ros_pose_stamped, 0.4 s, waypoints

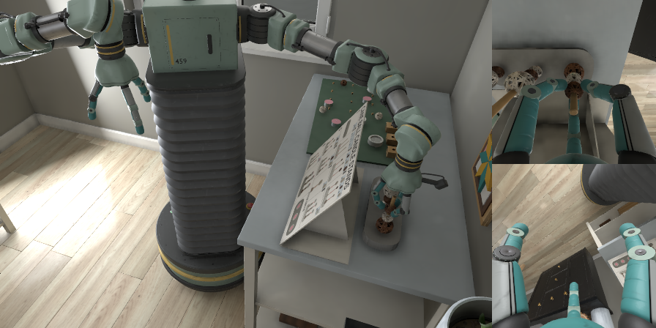R 424 -157 371, 0 0 -100, 0 100 0, 142, tips 0 -82 147, 71 41 147, -71 41 147. L 568 513 126, 0 0 -100, 100 6 0, 25, tips 0 21 146, 18 -10 146, -18 -11 146. Base. Camera 1217 69 857, -76 6 -65, 9 100 0
right_pose: {position: {x: 0.4241, y: -0.1572, z: 0.3710}, orientation: {x: 0.000, y: -1.000, z: 0.000, w: 0.001}}
right_gripper: {position: 0.1421}
right_thumb: {thumb_x: 0.0000, thumb_y: -0.0818, thumb_z: 0.1467}
right_index: {index_x: 0.0707, index_y: 0.0408, index_z: 0.1467}
right_middle: {middle_x: -0.0707, middle_y: 0.0408, middle_z: 0.1467}
left_pose: {position: {x: 0.5685, y: 0.5129, z: 0.1264}, orientation: {x: -0.684, y: -0.730, z: 0.003, w: 0.000}}
left_gripper: {position: 0.0255}
left_thumb: {thumb_x: 0.0000, thumb_y: 0.0205, thumb_z: 0.1457}
left_index: {index_x: 0.0176, index_y: -0.0103, index_z: 0.1462}
left_middle: {middle_x: -0.0184, middle_y: -0.0108, middle_z: 0.1457}
base: {forward: 0.0000, left: 0.0000, turn_left: 0.000}

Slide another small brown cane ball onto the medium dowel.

right_pose: {position: {x: 0.4237, y: -0.1572, z: 0.3711}, orientation: {x: 0.000, y: -1.000, z: 0.000, w: 0.001}}
left_pose: {position: {x: 0.5682, y: 0.5134, z: 0.1191}, orientation: {x: -0.684, y: -0.730, z: 0.002, w: 0.000}}
left_gripper: {position: 0.0109}
left_thumb: {thumb_x: 0.0000, thumb_y: 0.0160, thumb_z: 0.1437}
left_index: {index_x: 0.0106, index_y: -0.0063, index_z: 0.1427}
left_middle: {middle_x: -0.0124, middle_y: -0.0073, middle_z: 0.1432}
